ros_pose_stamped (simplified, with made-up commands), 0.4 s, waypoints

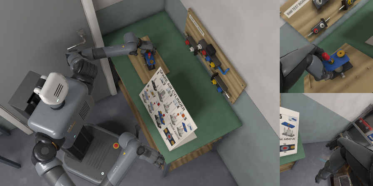R 505 2 295, 0 0 -100, 100 0 0, 96, tips 17 -13 122, 29 106 124, 6 107 125, -18 107 121. L 201 657 90, 5 -4 -100, -73 -69 0, 45, tips 16 -17 124, 26 -78 125, 6 -78 125, -13 -40 66. Camera 621 -265 1745, -20 35 -91, 91 41 -4
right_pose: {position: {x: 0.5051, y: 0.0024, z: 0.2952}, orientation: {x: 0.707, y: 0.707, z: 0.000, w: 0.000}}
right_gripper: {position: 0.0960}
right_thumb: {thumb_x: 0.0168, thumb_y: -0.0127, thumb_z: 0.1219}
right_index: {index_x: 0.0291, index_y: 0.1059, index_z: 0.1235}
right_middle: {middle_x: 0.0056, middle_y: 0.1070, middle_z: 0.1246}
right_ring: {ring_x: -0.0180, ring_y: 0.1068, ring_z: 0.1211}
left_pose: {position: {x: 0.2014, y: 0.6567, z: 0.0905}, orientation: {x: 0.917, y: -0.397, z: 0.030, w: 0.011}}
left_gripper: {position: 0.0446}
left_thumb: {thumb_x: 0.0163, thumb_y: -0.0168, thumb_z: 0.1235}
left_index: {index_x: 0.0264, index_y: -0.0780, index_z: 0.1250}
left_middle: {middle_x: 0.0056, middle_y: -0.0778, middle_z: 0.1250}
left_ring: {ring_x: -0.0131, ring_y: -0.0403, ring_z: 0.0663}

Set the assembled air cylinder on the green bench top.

left_pose: {position: {x: 0.2010, y: 0.6565, z: 0.0905}, orientation: {x: 0.917, y: -0.397, z: 0.030, w: 0.011}}
left_gripper: {position: 0.0274}
left_thumb: {thumb_x: 0.0197, thumb_y: -0.0518, thumb_z: 0.1129}
left_index: {index_x: 0.0254, index_y: -0.0612, index_z: 0.1209}
left_middle: {middle_x: 0.0056, middle_y: -0.0610, middle_z: 0.1187}
left_ring: {ring_x: -0.0131, ring_y: -0.0403, ring_z: 0.0624}
